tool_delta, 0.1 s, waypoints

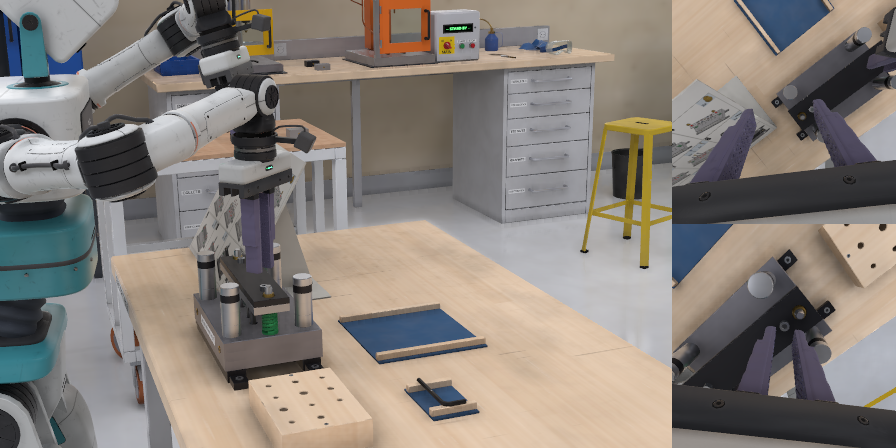R -130 465 1476, 0 100 0, -51 0 -86, 21. L -150 322 1670, 26 96 -5, -19 0 -98, 70. Base. Camera 636, -1 27 96, 100 3 0

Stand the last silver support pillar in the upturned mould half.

R500500525500500500501 L500500501500500500500 B500500500
